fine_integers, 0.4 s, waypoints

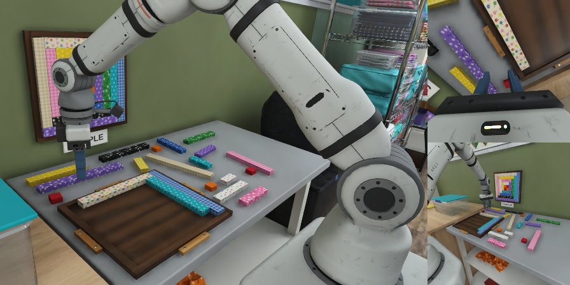R 631 215 64, -1 0 -100, -91 41 1, 40. Base. Camera -43 513 434, 61 -70 -37, -72 -69 9
63083,21488,6399,16980,-26333,-30,3995,0,0,0

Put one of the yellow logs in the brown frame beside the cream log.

71340,26596,4399,21553,-22800,-88,3896,15,1,-1
